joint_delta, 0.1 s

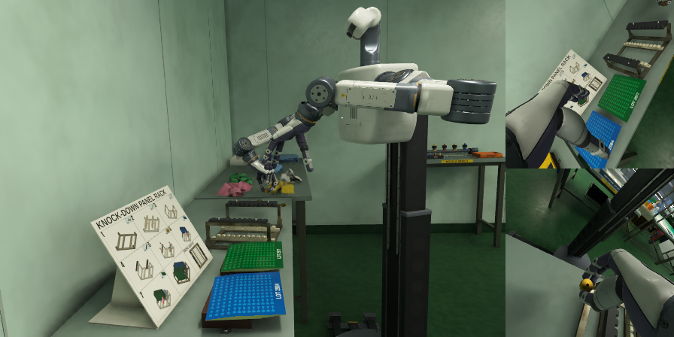R joints 37 62 -56 97 97 -98 -122, 366 -337 971, 0 0 -100, -87 49 0, 19, tips 15 29 124, 24 63 125, 6 63 124, -10 42 56, -22 41 51. L joints 54 77 -51 116 95 -61 -17, 477 294 1174, 0 0 -100, -64 77 0, 96, tips 15 12 123, 21 -106 124, 4 -106 125, -13 -107 122, -28 -104 102. Torso joints 872. Base. Camera 816 1234 1336, -24 -96 -16, -97 25 -5

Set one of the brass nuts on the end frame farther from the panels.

R525449467601456434506485t502519494i498489496m501492497r500502499l500500500 L499502500502501502500500 B500500500
